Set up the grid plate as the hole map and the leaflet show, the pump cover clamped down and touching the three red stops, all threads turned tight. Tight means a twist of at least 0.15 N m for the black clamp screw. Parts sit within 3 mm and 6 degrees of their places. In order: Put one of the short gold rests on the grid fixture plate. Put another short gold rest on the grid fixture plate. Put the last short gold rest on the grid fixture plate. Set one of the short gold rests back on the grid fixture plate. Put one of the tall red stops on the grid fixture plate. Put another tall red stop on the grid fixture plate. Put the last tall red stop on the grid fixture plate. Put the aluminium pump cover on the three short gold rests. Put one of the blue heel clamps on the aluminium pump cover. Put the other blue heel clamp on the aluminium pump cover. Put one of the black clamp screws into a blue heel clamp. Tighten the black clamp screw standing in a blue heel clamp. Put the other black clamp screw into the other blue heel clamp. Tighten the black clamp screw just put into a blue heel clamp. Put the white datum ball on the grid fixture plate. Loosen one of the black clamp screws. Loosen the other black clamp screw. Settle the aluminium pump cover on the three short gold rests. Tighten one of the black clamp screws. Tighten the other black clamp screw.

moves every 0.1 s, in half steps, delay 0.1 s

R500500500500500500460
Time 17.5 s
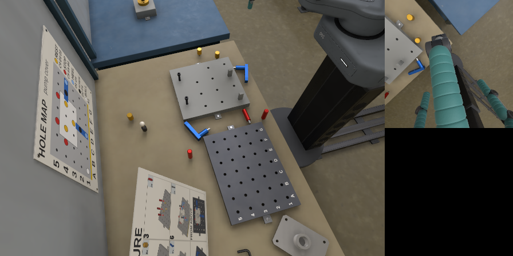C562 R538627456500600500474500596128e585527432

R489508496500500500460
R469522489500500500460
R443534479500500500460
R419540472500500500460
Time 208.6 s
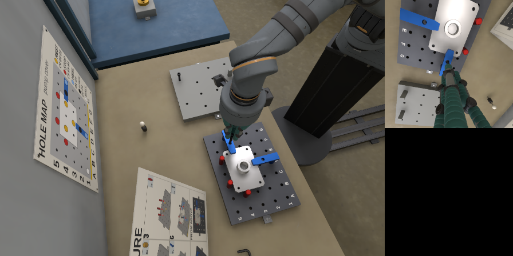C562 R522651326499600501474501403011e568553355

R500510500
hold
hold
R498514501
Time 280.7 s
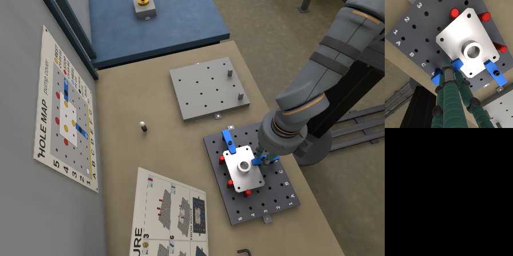C562 R547663312501600500408501460024e576552347

R500500500500380500500
R500502500500382500500
R500502500500382500500
R500502500498390501500
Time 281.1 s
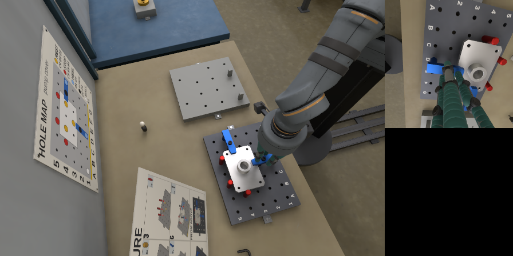C562 R547663312501600500473501404024e575553348

R500502500498430501500
hold
hold
hold
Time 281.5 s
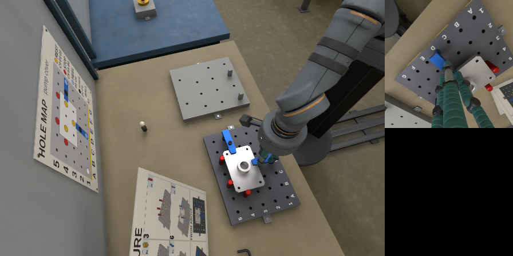C562 R547664312500600500526500403024e575553349

R500500500500500500475
hold
hold
hold
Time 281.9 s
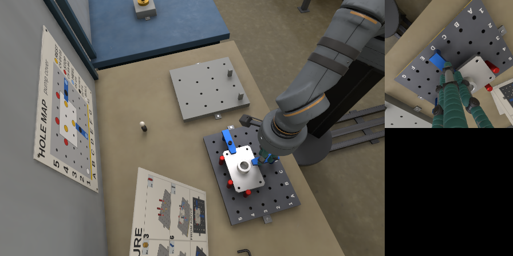C562 R547664312500600500526500403018e575553349

hold
hold
hold
hold
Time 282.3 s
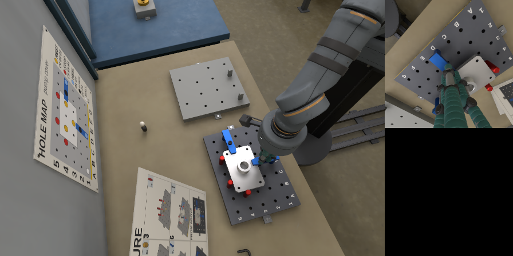C562 R547664312500600500526500403012e575553349

hold
hold
hold
hold
R500500500500526500500
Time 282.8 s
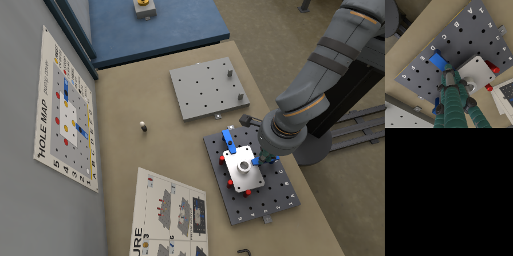C562 R547664312500600500526500403011e575553349

R500500500502574499500
R500500500502608499500
R500500500500616500500
R500500500500618500500
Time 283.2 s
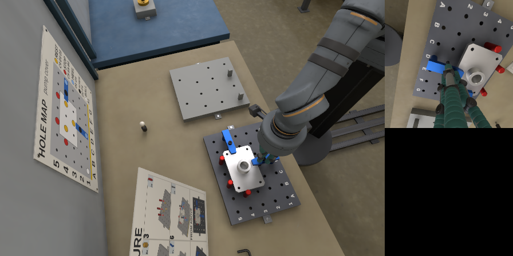C562 R547664312500600500469501405011e575553348

R500500500500618500500
R500500500499618498500
R500500500499618498500
R500500500499620498500
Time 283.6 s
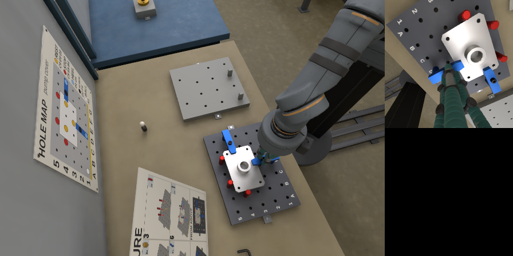C562 R547664312500600500407500464011e576552347

R500500500500620500500
R500500500500618500500
R500500500499618498500
R500500500499618498500
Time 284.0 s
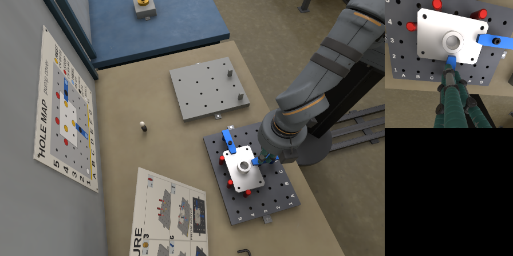C562 R547664312500600500413500549011e577552346

R500500500500618500500
R500500500500618500500
R500500500500618500500
R500500500500618500500
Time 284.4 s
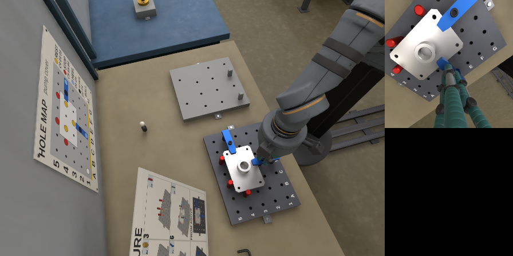C562 R547664312500600500483500599011e578551344

R500500500500618500500
R500500500500620500500
R500500500500620500500
R500500500500618500500
